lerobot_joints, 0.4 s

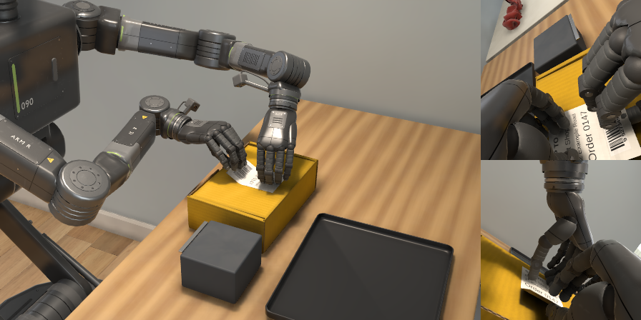R joints 66 -4 -89 95 -23 -105 86, 509 115 102, 70 -8 -71, 71 -9 70, 8, tips 15 34 124, 21 56 125, 4 57 125, -12 56 121, -28 54 109. L joints 80 32 -67 72 100 -72 -46, 579 114 96, 1 -3 -100, -18 98 -3, 25, tips 16 -27 125, 21 -66 125, 4 -67 125, -13 -68 122, -28 -70 109. Torso joints 233. Base. Camera 964 -872 753, -36 78 -51, 91 42 1
{"right_j1.pos": 65.7, "right_j2.pos": -4.4, "right_j3.pos": -88.9, "right_j4.pos": 95.2, "right_j5.pos": -22.5, "right_j6.pos": -105.4, "right_j7.pos": 86.4, "right_grip.pos": 8, "right_thumb_x.pos": 14.8, "right_thumb_y.pos": 33.8, "right_thumb_z.pos": 123.9, "right_index_x.pos": 21.1, "right_index_y.pos": 55.8, "right_index_z.pos": 124.9, "right_middle_x.pos": 4.4, "right_middle_y.pos": 57.2, "right_middle_z.pos": 125.5, "right_ring_x.pos": -12.2, "right_ring_y.pos": 56.5, "right_ring_z.pos": 121.0, "right_little_x.pos": -27.6, "right_little_y.pos": 54.3, "right_little_z.pos": 109.4, "left_j1.pos": 80.4, "left_j2.pos": 32.0, "left_j3.pos": -66.5, "left_j4.pos": 71.6, "left_j5.pos": 100.1, "left_j6.pos": -72.0, "left_j7.pos": -46.3, "left_grip.pos": 26, "left_thumb_x.pos": 15.6, "left_thumb_y.pos": -27.0, "left_thumb_z.pos": 124.8, "left_index_x.pos": 20.7, "left_index_y.pos": -66.2, "left_index_z.pos": 125.2, "left_middle_x.pos": 4.1, "left_middle_y.pos": -67.3, "left_middle_z.pos": 125.2, "left_ring_x.pos": -12.6, "left_ring_y.pos": -67.5, "left_ring_z.pos": 121.9, "left_little_x.pos": -27.5, "left_little_y.pos": -69.5, "left_little_z.pos": 109.3, "t1.pos": 232.8, "forward.pos": 0.0, "left.pos": 0.0, "turn_left.pos": 0.0}

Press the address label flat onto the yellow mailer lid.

{"right_j1.pos": 65.7, "right_j2.pos": -4.5, "right_j3.pos": -88.9, "right_j4.pos": 95.4, "right_j5.pos": -22.5, "right_j6.pos": -105.5, "right_j7.pos": 86.3, "right_grip.pos": 25, "right_thumb_x.pos": 15.0, "right_thumb_y.pos": 23.7, "right_thumb_z.pos": 124.0, "right_index_x.pos": 21.1, "right_index_y.pos": 62.3, "right_index_z.pos": 125.5, "right_middle_x.pos": 4.4, "right_middle_y.pos": 63.9, "right_middle_z.pos": 125.2, "right_ring_x.pos": -12.2, "right_ring_y.pos": 63.5, "right_ring_z.pos": 122.0, "right_little_x.pos": -27.6, "right_little_y.pos": 66.3, "right_little_z.pos": 109.5, "left_j1.pos": 80.0, "left_j2.pos": 32.2, "left_j3.pos": -66.5, "left_j4.pos": 71.6, "left_j5.pos": 100.1, "left_j6.pos": -71.7, "left_j7.pos": -46.6, "left_grip.pos": 27, "left_thumb_x.pos": 14.4, "left_thumb_y.pos": -26.1, "left_thumb_z.pos": 124.8, "left_index_x.pos": 20.6, "left_index_y.pos": -66.4, "left_index_z.pos": 125.2, "left_middle_x.pos": 4.1, "left_middle_y.pos": -67.4, "left_middle_z.pos": 125.3, "left_ring_x.pos": -12.6, "left_ring_y.pos": -67.5, "left_ring_z.pos": 121.9, "left_little_x.pos": -27.5, "left_little_y.pos": -69.7, "left_little_z.pos": 109.3, "t1.pos": 232.7, "forward.pos": -0.1, "left.pos": 0.0, "turn_left.pos": 0.0}
